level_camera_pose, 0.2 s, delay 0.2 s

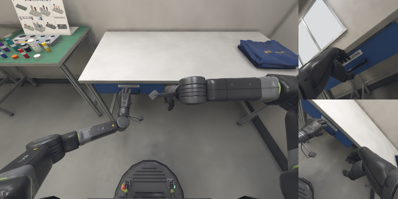R 90 422 283, 0 100 -5, -10 5 99, 29, tips 15 24 124, 21 69 125, 4 69 125, -12 69 122, -27 71 109. L -133 572 461, 0 56 83, 0 83 -56, 47, tips 15 -15 124, 21 -78 125, 4 -78 125, -13 -78 121, -27 -80 109. Base. Head 0 47. Camera 1298, 0 80 59, 100 0 0
R523606321500600495490505599029t500500500i500500500m500500500r500500500l500500500 L467643365500556583500583444047t500500500i500500500m500500500r500500500l500500500 B500500500 E500500

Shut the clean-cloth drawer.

R523606321500600495490505599030i500501500r499500500 L466637353500557582500582443047l500501500
